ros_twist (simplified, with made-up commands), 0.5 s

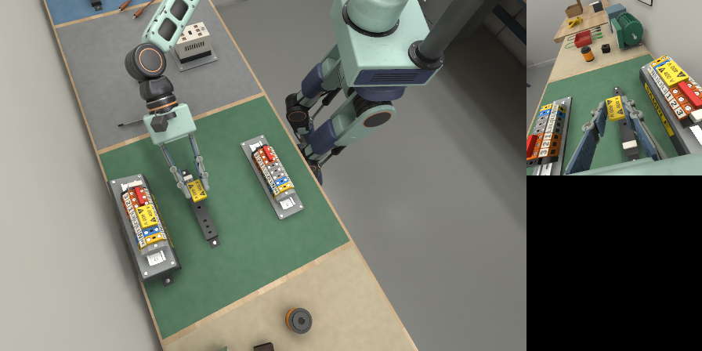R 497 390 109, -27 71 -65, 94 35 0, 32. Base. Camera 422 662 803, -12 -38 -92, -99 9 9

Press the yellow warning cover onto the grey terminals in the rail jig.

twist: {linear: {x: -0.204, y: -0.061, z: 0.042}, angular: {x: 0.01, y: 0.00, z: 0.01}}
gripper: {position: 0.020}
cmd_vel: {linear: {x: 0.000, y: 0.000}, angular: {z: 0.000}}
